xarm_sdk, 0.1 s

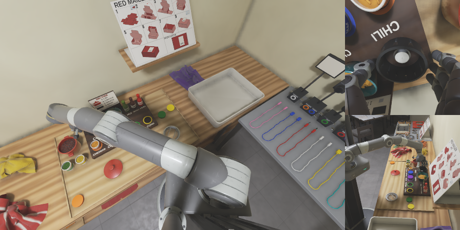R 399 711 78, 24 2 -97, -7 100 0, 122, tips 0 -74 176, 30 71 178, 0 72 178, -30 71 178. Base. Camera 7 160 922, 51 2 -86, 4 -100 0
arm.set_servo_cartesian([399.2, 710.7, 78.1, -179.9, 13.9, -176.0])
arm.set_gripper_position(683)
arm.move_thumb(0.0, -73.6, 175.7)
arm.move_index(30.3, 71.0, 178.3)
arm.move_middle(0.0, 72.0, 178.4)
arm.move_ring(-30.3, 70.7, 178.3)
base.move(0.0, 0.0, 0.0)

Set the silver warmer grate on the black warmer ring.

arm.set_servo_cartesian([399.2, 710.0, 95.7, -179.9, 13.8, -176.5])
arm.set_gripper_position(707)
arm.move_thumb(0.0, -76.6, 175.7)
arm.move_index(30.3, 75.0, 178.3)
arm.move_middle(0.0, 75.0, 178.4)
arm.move_ring(-30.3, 74.7, 178.3)
base.move(-0.1, 0.0, 0.0)
